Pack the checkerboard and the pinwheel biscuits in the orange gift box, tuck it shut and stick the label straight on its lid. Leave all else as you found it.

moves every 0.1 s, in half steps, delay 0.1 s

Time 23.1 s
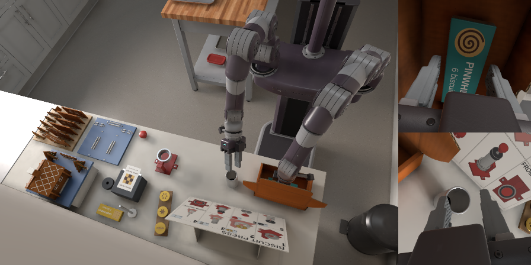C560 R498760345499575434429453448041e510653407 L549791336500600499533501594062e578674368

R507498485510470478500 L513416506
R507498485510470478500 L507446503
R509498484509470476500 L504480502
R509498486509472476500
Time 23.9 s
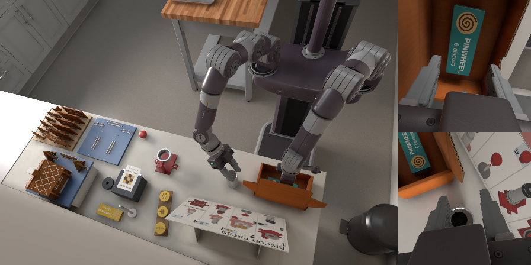C560 R499760338551575457449486415041e496664398 L550777337500600500533500594062e581665371

hold
hold
hold
hold
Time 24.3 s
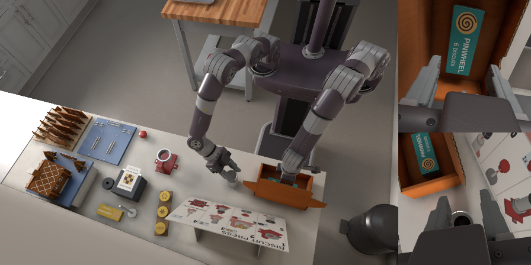C560 R500759338555573460452489413041e495666398 L550777337500600500533500594062e581665371

R503498499 L504498500
R504498500
hold
hold
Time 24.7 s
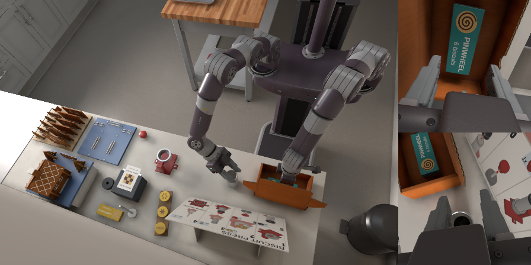C560 R500759338555573460452489413041e495665398 L550777337500600500533500594062e581665371

hold
R501496498503494495500 L516496494496496505500
R503496495505488489500 L530492487489490510495
R507496490507482485500 L544486481483484514500
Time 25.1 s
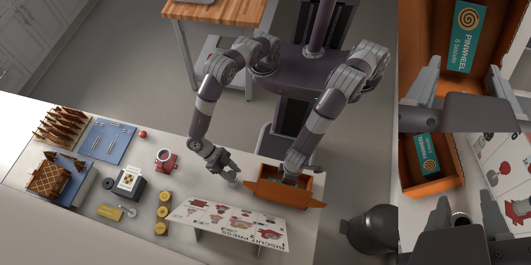C560 R500759337558572463454491411041e495667397 L552776336498600497531504595062e582664371

R515496487507478481496 L555482477479480517494
R537498482506486487500 L560482475478478519500
R561498477503496495497 L560482475476478518497
R575496475 L560482475476478518500
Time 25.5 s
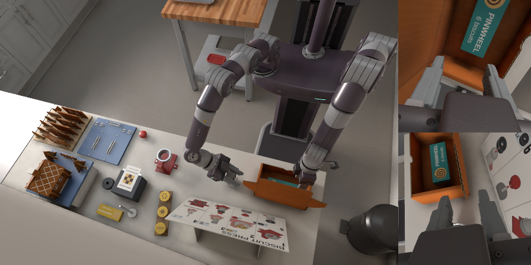C560 R507759333569567474465500407034e496675392 L565772330485596478512524596051e594656372

R575496475e523496489 L563480474476478518497e537480495
R572496474e542494480 L564480472475478515500
R571498475500500500496e540496479 L564480470475478515497
R560498479e532498484 L564480472474478514500
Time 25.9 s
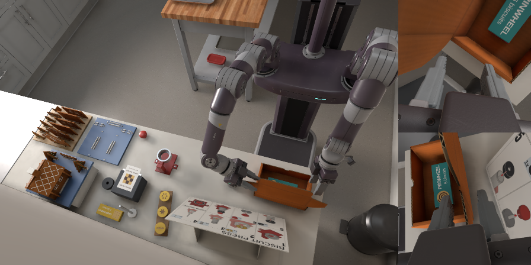C560 R521759327570567474465500406030e502674389 L577769324479589460495539592045e600652372

R543498487e525498489 L560480475474478514497
R523498493e512502492 L560480475474476514500
R507498499499500502470 L559480472474478512500
L547484469484488515500
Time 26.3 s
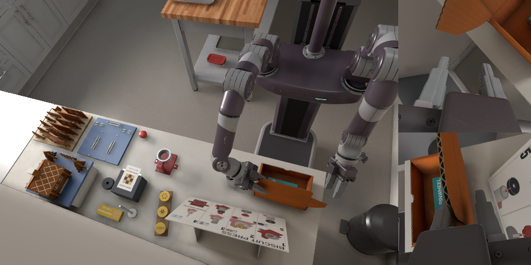C560 R529759324570567474465500407015e508673386 L590765318478577441474554580042e608652372

L532490464496500518496
L510498465508512517500
L494504471515520516500
L486506474520524514500
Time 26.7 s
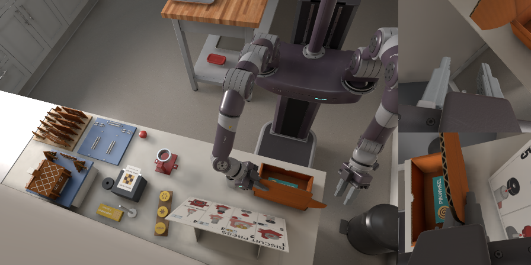C560 R529759325569567474465500406007e508673386 L594763311466574442470550581038e617654367

L485506475522526515500
L484506477522526515500
R499498502500500500500 L482504476520526514497
L482504476520526514497
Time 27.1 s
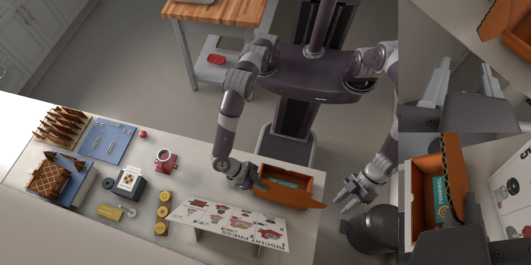C560 R529759325569567474465500406007e508673386 L591765305449577462481533593036e622657359

L481506478522526515500
R501498503 L482506481521526516500
L484504482521526516500
L485502480522526515500
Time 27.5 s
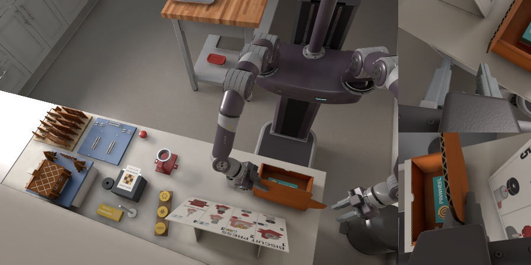C560 R529759324569567474465500406006e508673386 L586767299433574490500514599035e626668349

L485502480522524515500
L487502485516520512500
L489502491511516509500
L493500497506508505500
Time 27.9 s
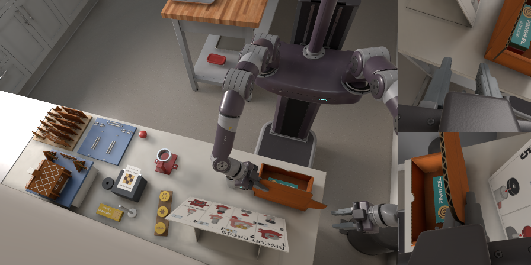C560 R529759324569567474465500406006e508673386 L584768296428568509514502599035e626680344

L497498501
hold
hold
hold
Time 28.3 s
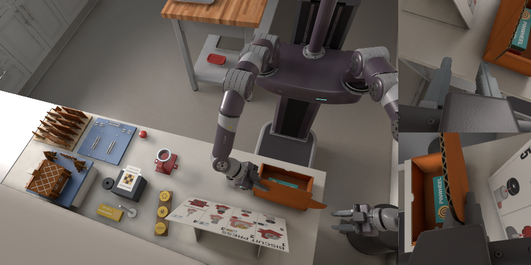C560 R529759324569567474465500406006e508673386 L583768295427567512516500599035e626684342

hold
R498498504 L498498504
R497498505
L498496504
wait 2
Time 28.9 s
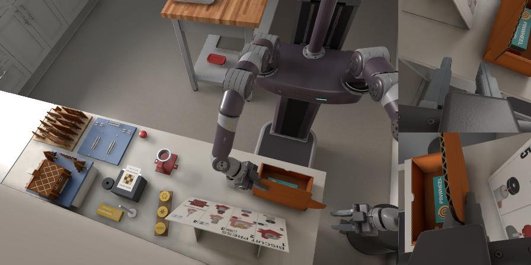C560 R529759325569567474465500406006e508672386 L583768295427567512516500599035e626684342

hold
L471496515500506500500
L446492530500514500505
L463494542500520500500
L490498550500520500508
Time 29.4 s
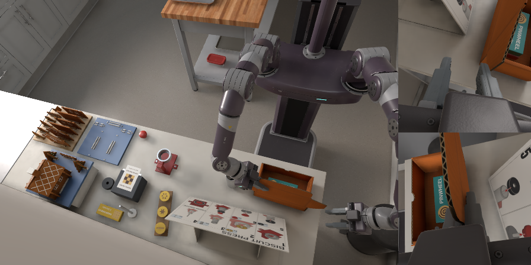C560 R529759325569567474465500406006e508673386 L577767298427567515521500598040e622683343

L495498548500518500500
L487498542500516500507
L478498538
L472500533
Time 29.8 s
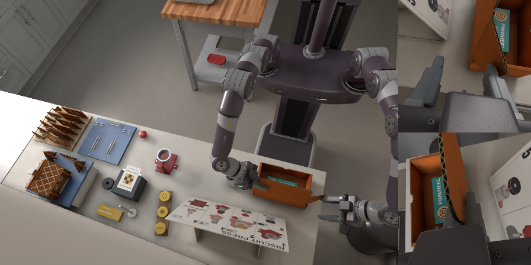C560 R529759325570567475466500406007e508673386 L575767308430567525535500594055e619679344

L465500528
L461498522502500501492
L463498518
L467498514500500500483
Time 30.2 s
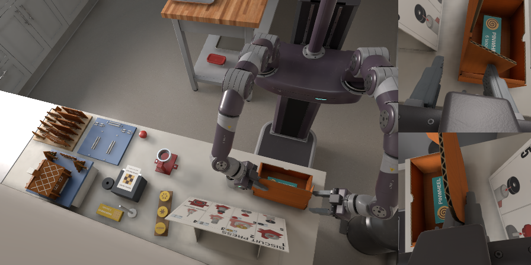C560 R528759325570567474465500406007e508673386 L567767313431567527536500593047e615677346

L471498511
L474498508499498502487
L480498506
L485498504500500500500
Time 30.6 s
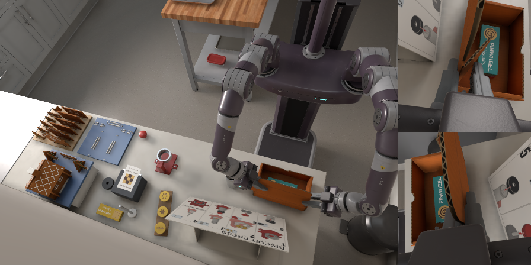C560 R528759325569567474465500406007e508672386 L561767315430567526535500594018e611676347

L492498503
hold
hold
L500498500500500500491
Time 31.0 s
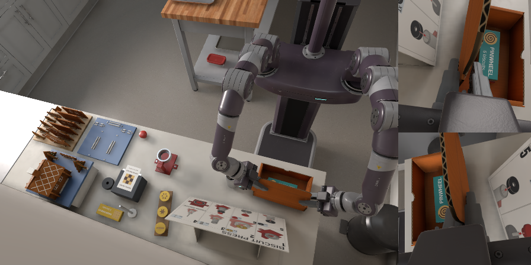C560 R528759325569567474465500406006e508672386 L560767315431567526536500593017e611676347

L500498500500500500491
L499498502500498500495
L499498502499498502495
R501498503501502498519
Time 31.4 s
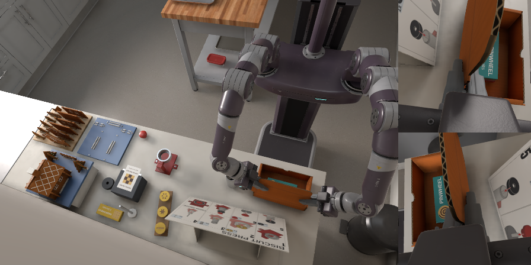C560 R528759325569567474466499406007e508673386 L560767315431567527536499593008e610677347

hold
hold
hold
hold
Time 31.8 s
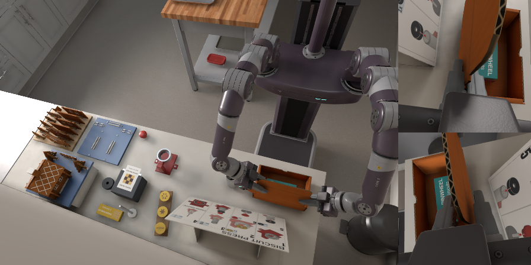C560 R529759325570567474465500406026e508673386 L560767315430567526535500594007e611677347

hold
R481500509
R444504521
R419508529500500500503
R412510532
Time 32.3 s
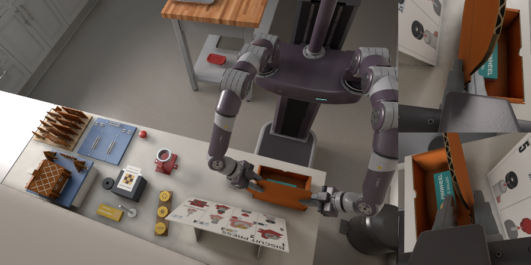C560 R523759327570567474465500406026e504674387 L560767315430567526535500594007e611677347

R412510532500500500503
R415510531
R426516508500506500504
R443524465500516500500
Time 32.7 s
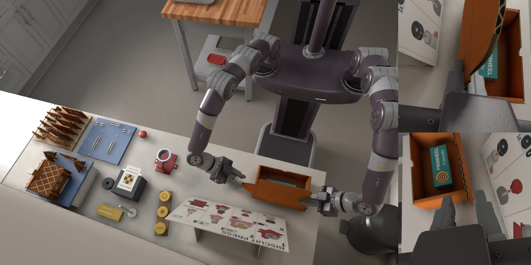C560 R501762333570567474464500407034e491682392 L560767315430567526535500594007e611677347

R480522449499520502500
R530510463499518502500
R552500493499506502506
R547494522499490502500
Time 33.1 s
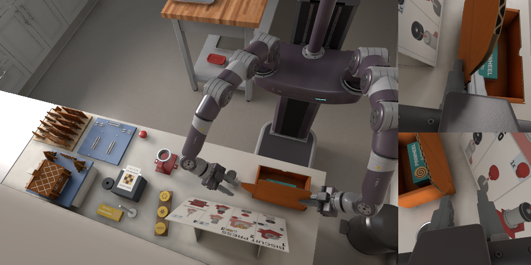C560 R499766325566567466454500411034e492686390 L559767315430567527535500594007e611677347

R542496533500482500508
R544498525501484498500
R543498516501488498507
R545498508
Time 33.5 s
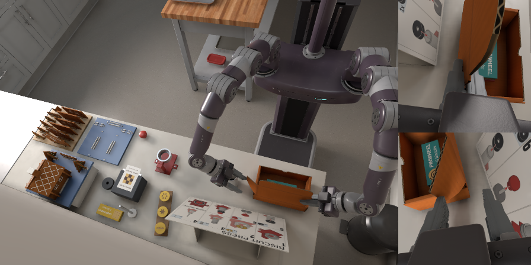C560 R508766331569567473464500407055e496681389 L560766315430566526535500594007e611677347

R546496501
R546496495
R542496491499502497492
R537498491
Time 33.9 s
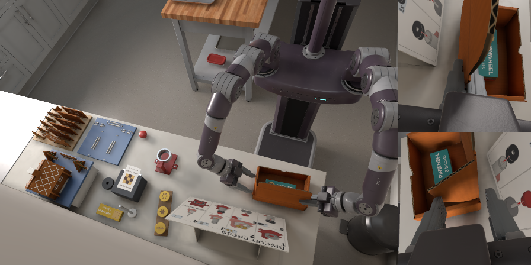C560 R516766331569567474465500406055e499678388 L560767315430567526535500594007e611677347

R532498488500500500475
R526498488
R520498490500500500462
R515498491
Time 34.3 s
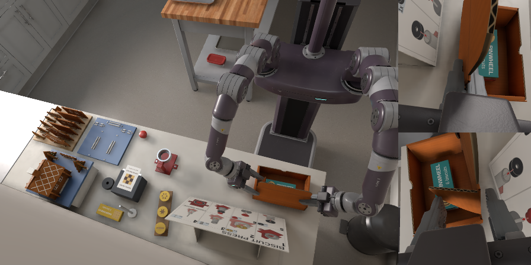C560 R523766328570567474465500406037e504678386 L560767315430567526535500594007e611677347

R513498495
hold
hold
hold
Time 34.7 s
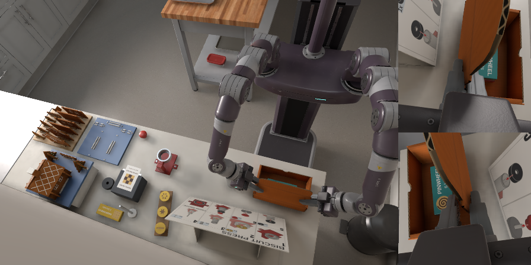C560 R525766326570567474465500406017e505678386 L560767315430567527535500593007e611677347

R506500511489500504493 L502498510490500502500
R509500519480500506500 L504500515480500506500
R511502525473502510500 L506502520473498510500
R511504525467502514500 L508502521468498512500
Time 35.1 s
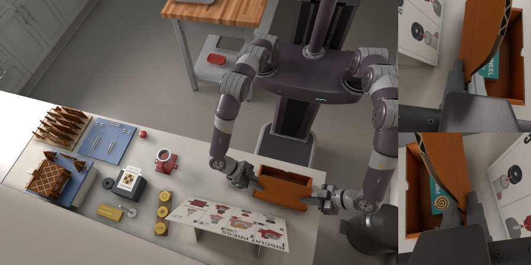C560 R525766328568566469465493406011e505675387 L560767316429567522536508593007e611674348

R511504525466500513500 L508504521466498513500
R509508524466500513500 L508506521467498514500
R507510523465500515500 L508510521467498514500
R507510523466500515500e495502502 L508510521467500514500e505504504
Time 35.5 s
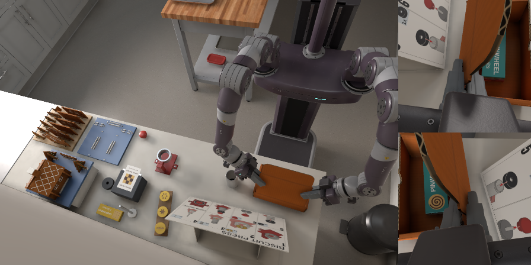C560 R528767333561562451467463413011e506671391 L562768321422562504533537587008e614670351

R506510520467500514500 L508510521468500512500e510512498
R505512518468500512500 L507510519470498513500e506516496
R503512517471502511500 L506512516473500512500e508522493
R501510516475502511517 L505508513475500511500
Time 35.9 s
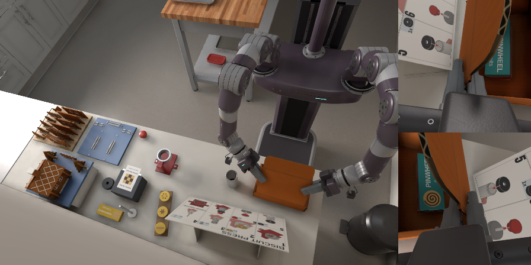C560 R529770337556554437472441425011e505674391 L563771325417554489529559575007e615672350

R496502509486500507500 L505504509486500507500
R486496507495500502513
R453494516
R424492527
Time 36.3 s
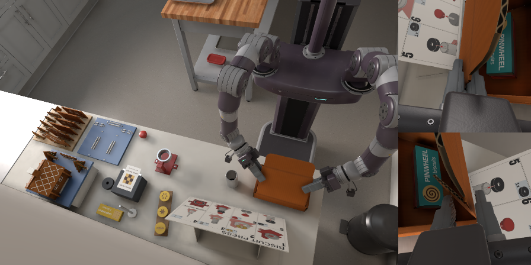C560 R527771339554550432474433430029e501675393 L564772326415550484526567570007e616674350

R434474520494508508500
R464456507487516518500
R489444499485518522500
R503444495487518523500
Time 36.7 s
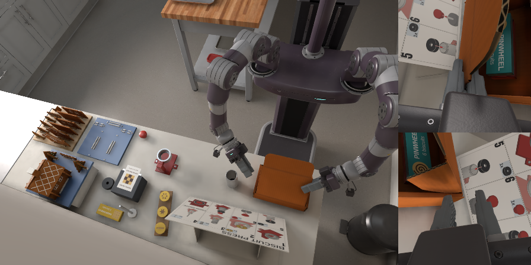C560 R515766342546549426475428435029e497670399 L564772326415551484527567570007e616674350

R509446491487520523500 L502498501
R515448491489522524500
R531454495494522523500
R546462497497524521500
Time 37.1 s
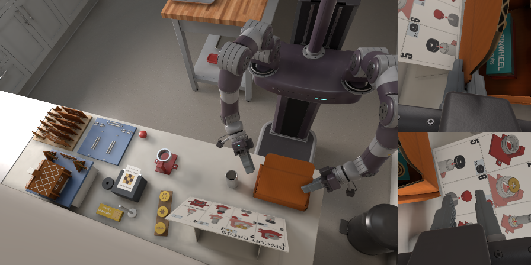C560 R517753340523549416480418447029e512656402 L564772326415550484527567570007e616674350

R563472498501526518500
R576480498505526518500e614468497
R581484500508528517500e617472499 Le499502497
R581484500509528515500
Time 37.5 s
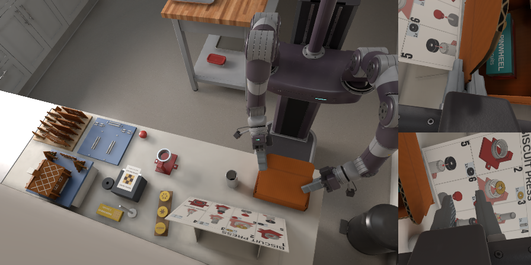C560 R530748340503551414482416449029e530651403 L564772326415550484527567570007e616674350

R581484500509528515500
R581484502509526515500
R569486503508522512500
R551490504505518509500
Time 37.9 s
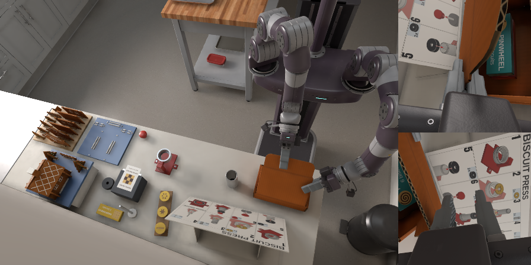C560 R550744339478555420481417448029e557647406 L564772326415550484526567570007e616674349

R525494503
hold
R497498503
hold
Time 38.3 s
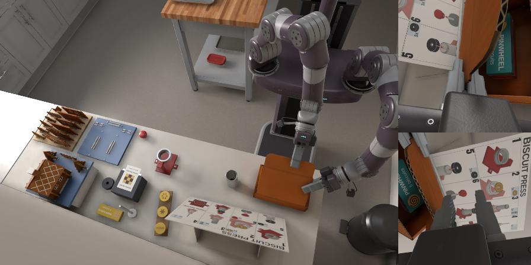C560 R555743339472556422481417448029e561647407 L564772326415550484526567570007e616674349

hold
hold
R521516516505502498503
R540536527511502496509
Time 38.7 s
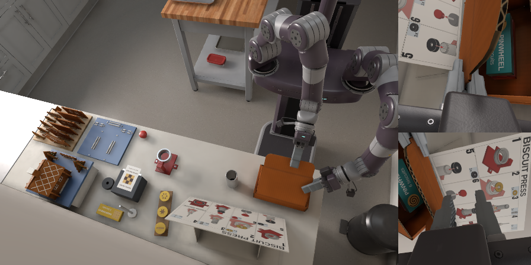C560 R555744340472556422480417447029e561647407 L564772326415550484526567570007e616674349

R532546526515500496500 L500500504497500501500
R512550517516498494508 L501500503497500503500
R501554507517498492500 L497498503497498503500
R496558498518500490509 L497496503497498503500
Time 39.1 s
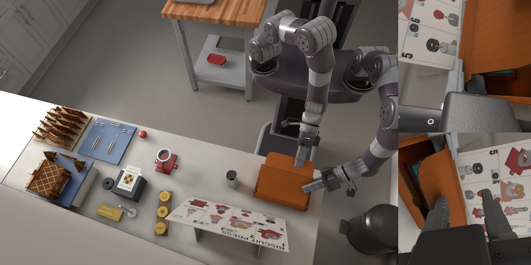C560 R561755344474567430477425437045e565652404 L565772327414549483526569568007e616676349

R493556486517500492500 L497498505495500502500
R490554478516500494503 L500500504495500502500
R488544474511500494500 L499500506492498503500
R487534476509500495500 L501500507489500504500
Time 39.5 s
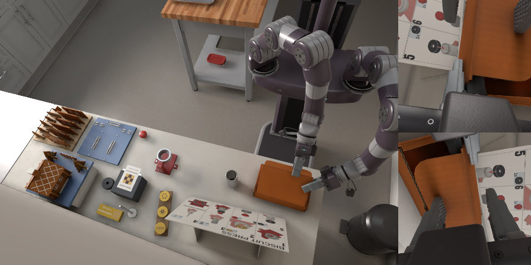C560 R559766339477575438474434430056e563658397 L565773327414546480524573564007e616677349

R491518487
R494504495
L499498506499500502500
hold
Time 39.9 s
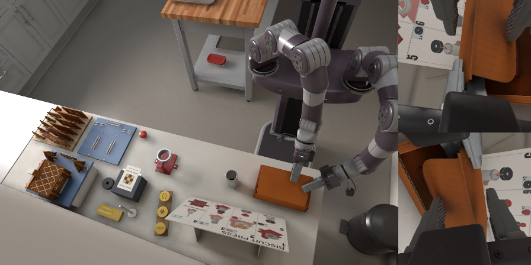C560 R558769338478577440473436428056e562660395 L565773327413544478523576561007e617678349

hold
R500506496503498499494 L499506511491502505500
R503514493505496498489 L502512514479502508500
R503518497 L501516516473502510500
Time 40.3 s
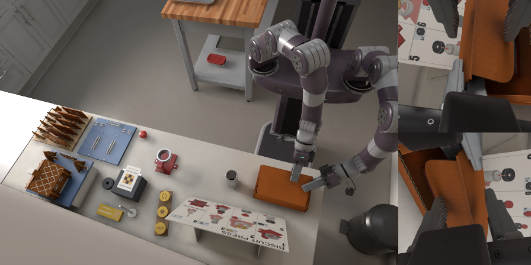C560 R559770338479578441474438426046e562660394 L565774328412541475522579557007e617679349

R503518503500498500496 L501516516473502510500
R501516507 L501516516473502510500
R502514510498500499523 L501516516476502509500
R504518520 L500510513487502505500
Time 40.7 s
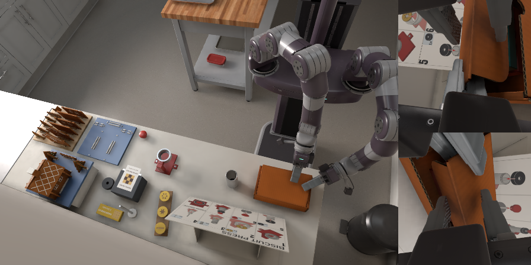C560 R560775339480579442475439425051e563664392 L566778330410528468515591538007e618692347

R507520528
R504512520
hold
hold
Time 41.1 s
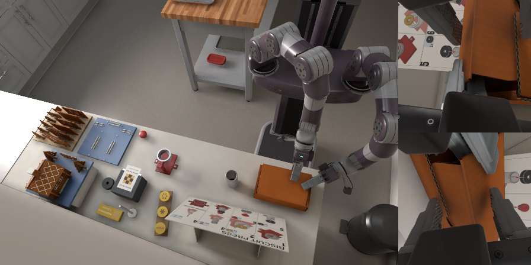C560 R561778342480579442474439425066e565666393 L566778330409527468515592536007e618693347

hold
hold
L499498502
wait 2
R498500504 L499498502499500502510
R497500503498498499500 L499498502499500502509
R497500503
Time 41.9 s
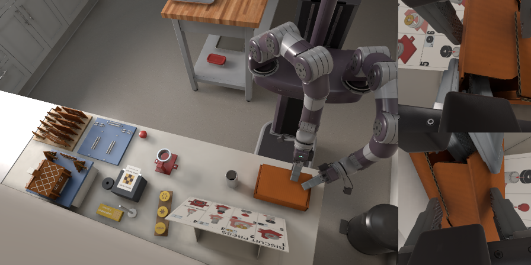C560 R561778342480579442475439425066e565666393 L566778330409527468515592537018e618693347

R498502504 L503496503500500500497
L520490509
L543484517
L565478526
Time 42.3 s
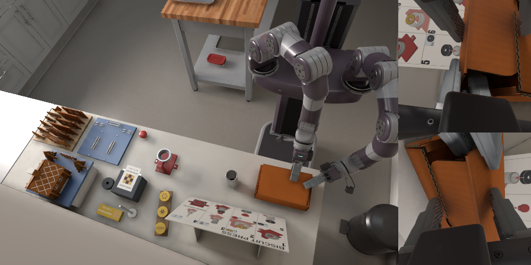C560 R561779342481579441475438426066e565667392 L570776332409527468515592537015e623691347

L577476529
R501508507 L577476529
R502518510 L571478528
R502528510 L555482523
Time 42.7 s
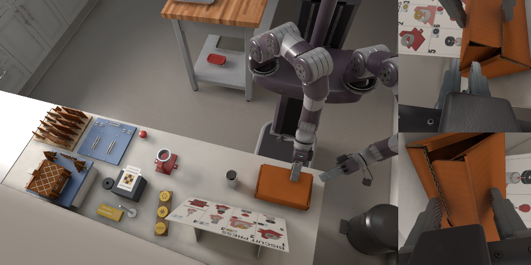C560 R561781343481578441475438426066e565668392 L587771338409527468514592537014e641687350

R500532509 L535488514
R500532509 L516494508
R499526506
R498520504
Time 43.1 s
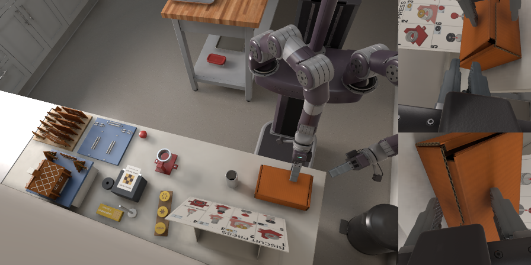C560 R561787344481579441475438426066e567674390 L592770339409527468514592537014e647685351

R498514504
hold
hold
R502476510495498502500 L498494504507500494500
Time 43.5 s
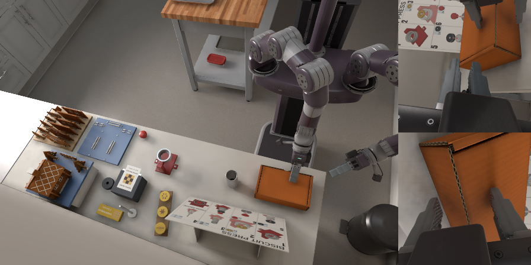C560 R561789344481578441475438426066e567676390 L592770339409527468514592537014e647685351

R501448518485496504495 L497488503514498489500
R482422525474494504500 L496480505520496485500
R458412529469494505487 L495476506525494483497
R432418528464492506500 L495476506526494481500
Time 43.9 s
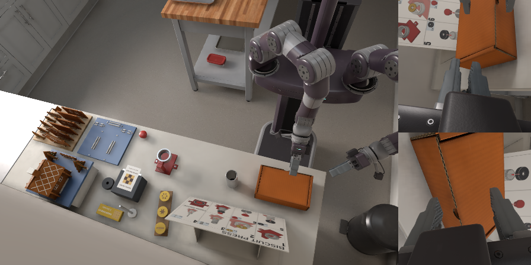C560 R558775349481567428480426436066e566668396 L591767340413540471522584550013e642674354

R413430526464492507478 L496476505526494481497
R407436525464494507500 L496476505529494480500
R404436526464494506491 L496474505529494480500
R406436527466492506500 L497474505528494482500
